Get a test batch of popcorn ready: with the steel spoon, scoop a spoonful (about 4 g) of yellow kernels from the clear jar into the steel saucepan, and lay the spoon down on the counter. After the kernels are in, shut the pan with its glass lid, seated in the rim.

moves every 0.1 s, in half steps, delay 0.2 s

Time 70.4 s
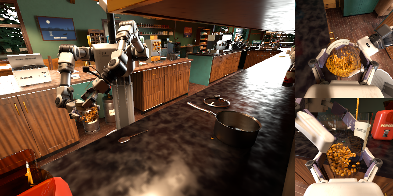C523 R431576393584504445445500416096e380514475 L427563393431564466454499589089e472484478

R411494561
R403494565
R412494559 L503496500498496499500
R433496547 L510494490495492496500
R461496529 L522490477492484497500
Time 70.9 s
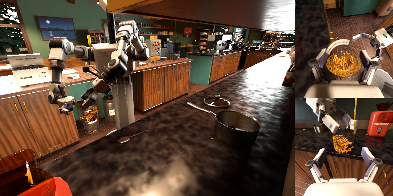C523 R411576406583504445445500417096e369505475 L427563393431564465454499589089e472484478

R484498515 L539482457488474496500
L558478441488460499500
L575474431492450501500
L588476428497448508500
L594482433501452513500
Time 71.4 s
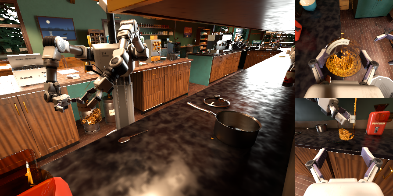C523 R404575410584504445445500416096e360502476 L436560383442562447436506577089e474483479

L598494441502456514500
L598504451503462512500
L598510458502470511500
L594516467501476508500
L593522474502482504500
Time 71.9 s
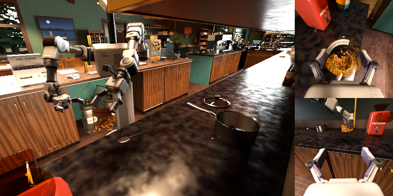C523 R404575410584504445445500416096e360502476 L458558367459558430413497549089e483487475

L599530481503484502500
L605536486504486498500
L609540491504488495500
L607544497503492492500
L604546504504494491500
